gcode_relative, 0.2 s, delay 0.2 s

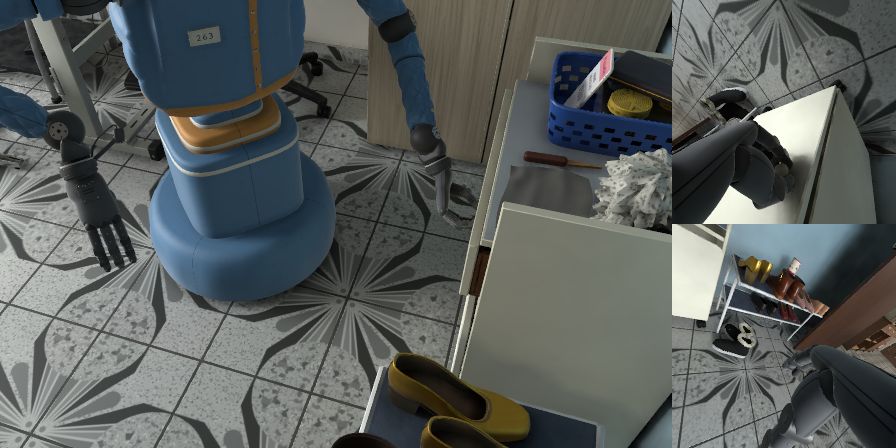R 445 -351 610, 0 0 -100, 100 0 0, 96, tips 17 -13 122, 29 106 123, 6 107 125, -18 107 121. L 576 423 412, 74 61 -27, -26 64 72, 7, tips 17 -39 121, 25 -61 124, 6 -62 124, -14 -59 121. Camera 1333 -307 1477, -61 29 -73, 45 89 -3

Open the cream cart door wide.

T2 G91 G1 X-21.8 Y-28.6 Z0.9 A-0.3 B-0.1 C4.8 S0.0
T2 M100 (thumb) -1.0 3.8 3.0
T2 M100 (index) 1.0 -2.5 1.9
